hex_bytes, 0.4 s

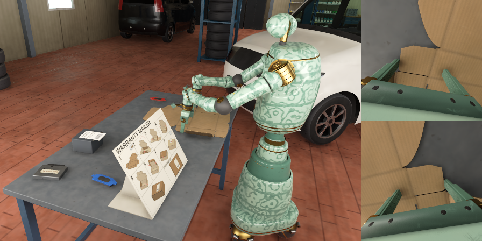R 120 755 1818, -11 99 -1, 22 3 97, 110. L 52 756 1526, -8 99 5, 22 -3 97, 110. Base. Camera 1571, 2 43 90, 100 -4 0

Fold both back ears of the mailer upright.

81F7C96E583E80B80C00081C83B6DE7B58027FF000800800800
